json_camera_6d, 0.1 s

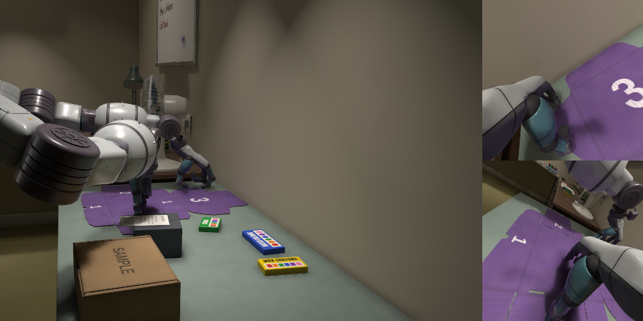R -308 141 1380, -4 98 18, -8 -19 98, 86, tips 21 -15 152, 22 129 153, 8 55 93. L -178 107 1685, -14 98 14, -91 -7 -41, 29, tips 24 -24 133, 25 -93 135, 8 -54 93. Base. Camera 416, 4 -98 -18
{"right": {"position": [-0.308, 0.141, 1.380], "rotation": [-0.996, -0.023, -0.090, -0.084, -0.186, 0.979], "gripper": 0.086, "thumb": [0.021, -0.015, 0.152], "index": [0.022, 0.129, 0.153], "middle": [0.008, 0.055, 0.093]}, "left": {"position": [-0.178, 0.107, 1.685], "rotation": [0.392, 0.186, -0.901, -0.910, -0.066, -0.409], "gripper": 0.029, "thumb": [0.024, -0.024, 0.133], "index": [0.025, -0.093, 0.135], "middle": [0.008, -0.054, 0.093]}, "base": [0.000, 0.000, 0.000]}

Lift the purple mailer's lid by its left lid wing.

{"right": {"position": [-0.313, 0.144, 1.383], "rotation": [-0.990, -0.015, -0.142, -0.136, -0.196, 0.971], "gripper": 0.085, "thumb": [0.021, -0.014, 0.152], "index": [0.022, 0.130, 0.153], "middle": [0.008, 0.055, 0.093]}, "left": {"position": [-0.203, 0.108, 1.693], "rotation": [0.439, 0.185, -0.879, -0.887, -0.065, -0.457], "gripper": 0.029, "thumb": [0.024, -0.023, 0.133], "index": [0.025, -0.092, 0.135], "middle": [0.008, -0.055, 0.093]}, "base": [0.000, 0.000, 0.000]}
